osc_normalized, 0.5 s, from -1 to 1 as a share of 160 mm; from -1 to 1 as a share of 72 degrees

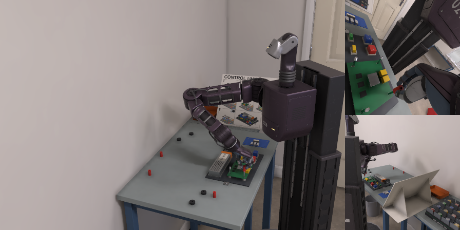R 227 -21 79, -1 2 -100, -97 26 1, 6, tips 12 29 104, 20 49 105, 4 47 105, -9 36 47, -18 35 43. Base. Camera 975 1242 992, -29 -86 -41, -94 34 -5

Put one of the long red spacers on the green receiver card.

[0.002, 0.004, -0.047, 0.000, 0.000, 0.000, 1.00, 0.000, 0.000, 0.000, 0.000, 0.000, 0.000, 0.000, 0.000, 0.000, 0.000, 0.000, 0.000, 0.000, 0.000, 0.000, 0.000, 0.000, 0.000]
